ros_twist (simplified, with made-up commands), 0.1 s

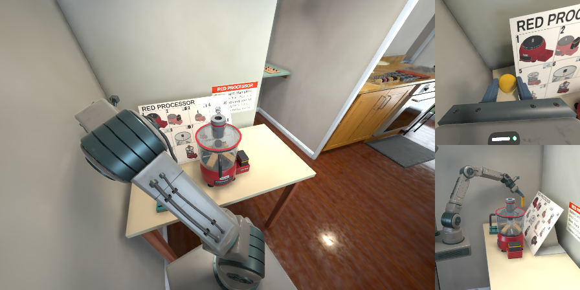R 707 200 284, 68 -20 -71, -30 -95 -1, 38. Base. Camera -2 110 684, 66 -36 -66, -48 -88 0

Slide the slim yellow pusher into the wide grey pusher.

twist: {linear: {x: -0.135, y: -0.143, z: 0.145}, angular: {x: 0.00, y: 0.00, z: 0.00}}
gripper: {position: 0.033}
cmd_vel: {linear: {x: 0.000, y: 0.000}, angular: {z: 0.00}}
